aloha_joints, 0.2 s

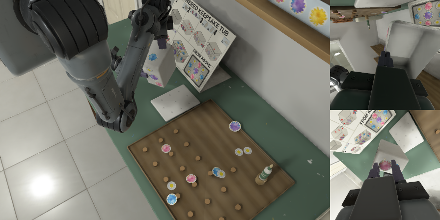R joints 2 -1 -28 124 5 -110 62, 407 -55 303, 23 16 -96, -60 -76 -27, 37. L joints -10 15 -22 80 -47 25 153, 342 -17 141, 38 -92 1, 89 37 28, 2. Torso joints 607. Base. Camera -89 -654 923, 38 45 -81, 76 -66 -1
[-0.178, 0.264, -0.391, 1.400, -0.820, 0.438, 2.666, 0.02, 0.042, -0.019, -0.484, 2.164, 0.095, -1.927, 1.081, 0.39, 0.607, 0.000, 0.000, 0.000]

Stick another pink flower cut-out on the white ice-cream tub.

[-0.178, 0.264, -0.391, 1.399, -0.820, 0.440, 2.665, 0.00, 0.045, -0.015, -0.487, 2.163, 0.095, -1.928, 1.086, 0.36, 0.607, 0.000, 0.000, 0.000]
